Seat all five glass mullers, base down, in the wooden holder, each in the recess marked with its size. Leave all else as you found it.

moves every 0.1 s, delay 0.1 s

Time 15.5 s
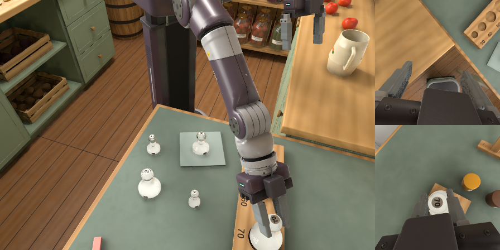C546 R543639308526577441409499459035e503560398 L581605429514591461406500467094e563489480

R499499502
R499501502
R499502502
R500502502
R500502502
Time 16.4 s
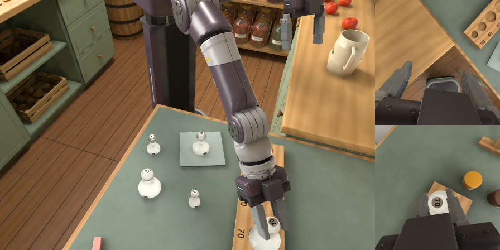C546 R543642308526577441409499459035e503563398 L581605429514591461406500467094e563489480

R500502502
R500501502
hold
hold
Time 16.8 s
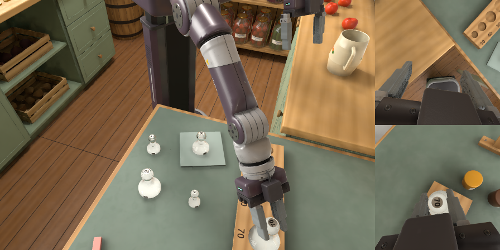C546 R543643308526577441409499459035e503565398 L581605429514591461406500467094e563489480

R500498501500500500500
hold
hold
hold
R499498502
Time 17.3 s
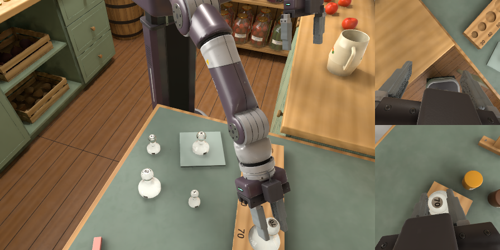C546 R543643308526577441409499459035e503565398 L581605429514591461406500467094e563489480

hold
hold
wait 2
R500498501500500500513
hold
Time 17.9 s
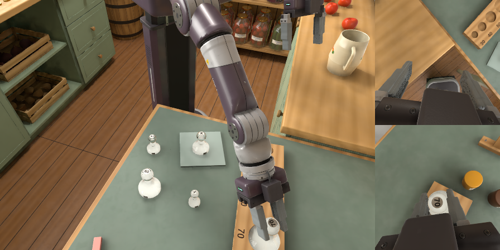C546 R543643308526577441409499459035e503565398 L581605429514591461406500467094e563489480

hold
hold
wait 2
R498494505501500499500
R494489510
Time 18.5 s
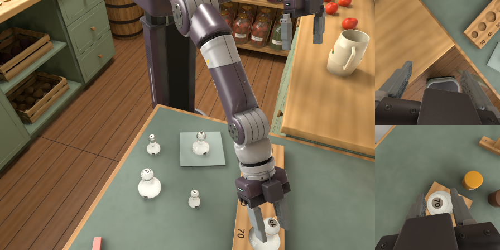C546 R543643308526577441409499459048e503565398 L581605429514591461406500467094e563489480

R483481516501501500500
R471479523502503501500
R460481527504505502500
R453488529506506503503
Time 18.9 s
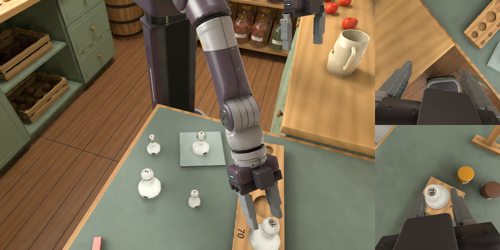C546 R537637314525577442408500461048e501549398 L581605429514591461406500467094e563489480

R449493528506507503500
R448497527507507503503
R447500527507508502500e477481507 Le500499499
R446501526507509502500e475486508
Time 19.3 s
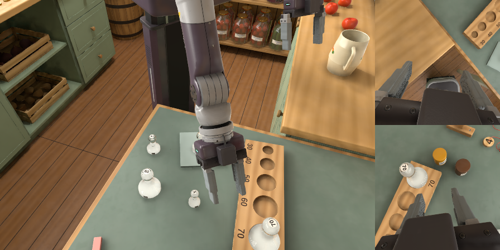C546 R517634325518582446405500469052e493533400 L581605429514591461406500467094e563489480

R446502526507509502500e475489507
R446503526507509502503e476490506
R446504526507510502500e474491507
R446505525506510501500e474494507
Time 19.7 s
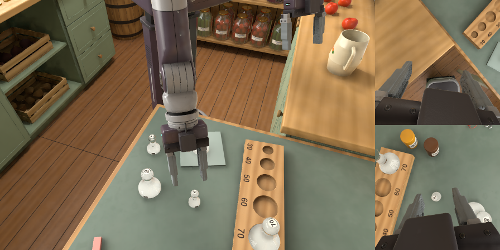C546 R497635336509587452402500481055e484527404 L581605429514591461406500467094e563489480

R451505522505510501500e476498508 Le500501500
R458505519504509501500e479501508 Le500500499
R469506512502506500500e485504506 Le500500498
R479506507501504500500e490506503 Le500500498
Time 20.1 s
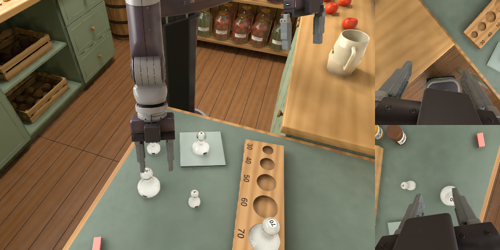C546 R478637345503590458400500495055e475526407 L581605429514591461406500467094e563489480

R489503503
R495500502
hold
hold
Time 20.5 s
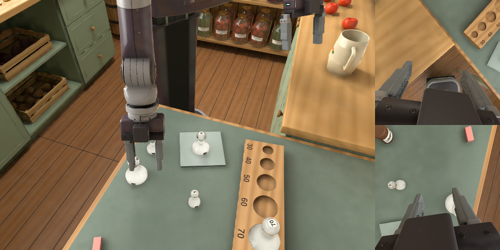C546 R473639346501591458400500498055e472527408 L581605429514591461406500467094e563489480

R496497505500501500500
R493496508500502500500e496493500 Le500500501
R487495515500503500500e494488499 Le500501502
R482495520500504500500e491488502
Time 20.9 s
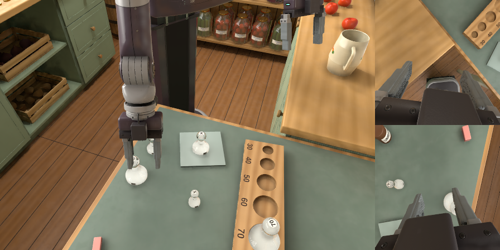C546 R471639348500591458400500500055e471526408 L581605429514591461406500467094e563489480

R480497522500505500500e490491505 Le501500499
R482500519499504500500
R488504513500503500500
R494505505
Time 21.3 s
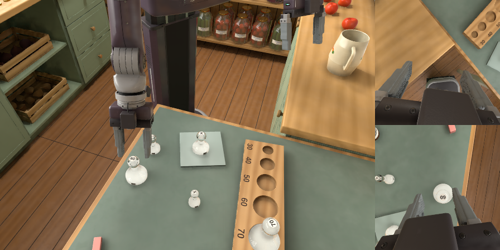C546 R464638356498591458400500505055e468522410 L581605429514591461406500467094e563489480

R498504502
hold
hold
hold
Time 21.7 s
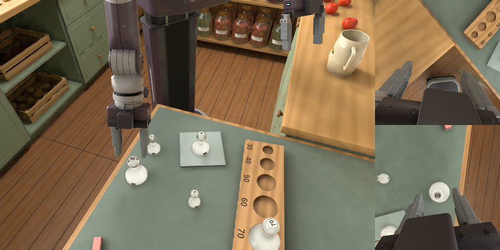C546 R463640357497591458400500507055e467523410 L581605429514591461406500467094e563489480

hold
hold
R501499501
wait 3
R500504500
R500510498
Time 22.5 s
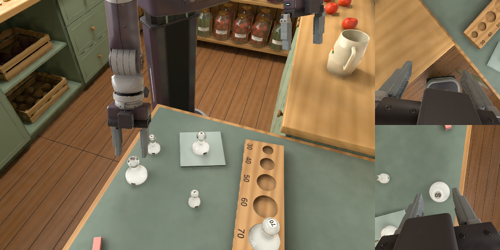C546 R463640357497591458400500507055e467523410 L581605429514591461406500467094e563489480

R500517496
R500521494
R500521494
R500517495
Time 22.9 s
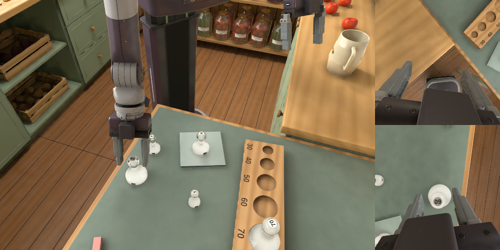C546 R463648355497591459400500507055e467530407 L581605429514591461406500467094e563489480

R500511497
R500506500
R500502501
hold
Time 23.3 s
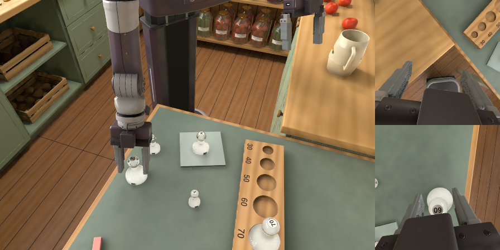C546 R463653353497591458400500507055e466535405 L581605429514591461406500467094e563489480

hold
R500499501500500501460
R500499501500500501460
R500499501500500500460
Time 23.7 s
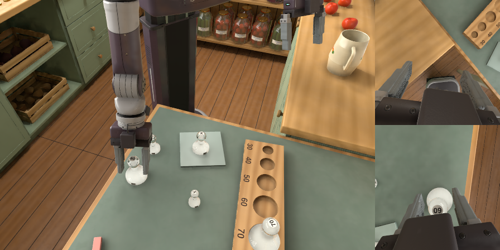C546 R463653353497591458400500507041e467536405 L581605429514591461406500467094e563489480

R500498501500500500469
hold
hold
hold
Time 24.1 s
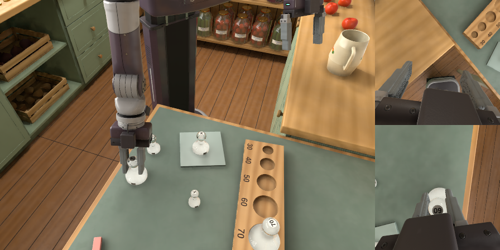C546 R462653353497591459400500507031e467536405 L581605429514591461406500467094e563489480

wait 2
R506493502499499500500
R513488503499497500500
R528486505500493500500
R543486506500489500500
R553487505500487500500
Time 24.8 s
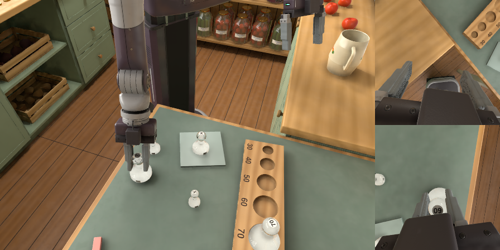C546 R468650354499591458400500502031e470533406 L581605429514591461406500467094e563489480

R558488502500486499500
R559490499500486499500
R560490496500486499500
R559491492500486500500
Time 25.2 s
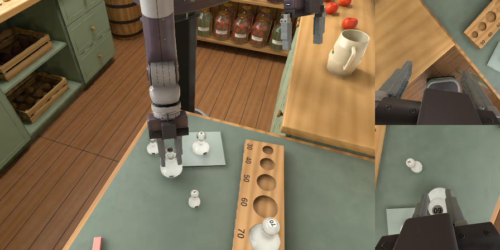C546 R491645354507591459401500483031e482529407 L581605429514591461406500467094e563489480

R559492488500487499500e527508503 Le500501500
R558492484500489499500e524516507 Le500501499
R557492481500490500500e523519504 Le500500498
R555492477499491500500e524519497 Le501500497
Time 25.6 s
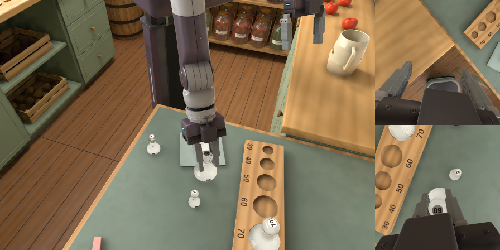C546 R514643349514591461406500466031e493532408 L581605429514591461406500467094e563489480

R552494474499492499500e524520490
R548495471499494499500
R544496471499495499500
R537497473499496499500
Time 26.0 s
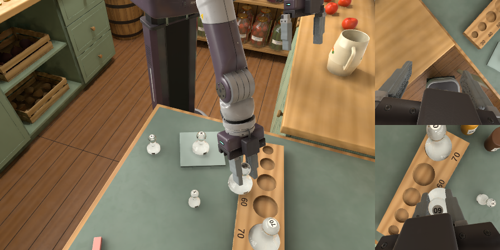C546 R535642338518591463410500456031e502541406 L581605429514591461406500467094e563489480

R528501478499497499500
R518503485499498499500
R509505493
R503503497
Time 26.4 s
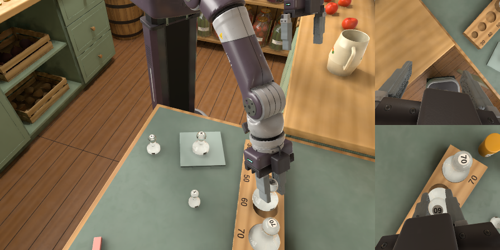C546 R547642329520591464412500452031e507553402 L581605429514591461406500467094e563489480

R500500500
hold
hold
hold
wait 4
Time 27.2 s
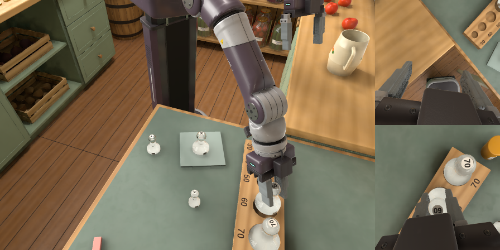C546 R548644328520591463412500452031e508556402 L581605429514591461406500467094e563489480

R499499501
R498501501
R498503501
R499504501
R500504501
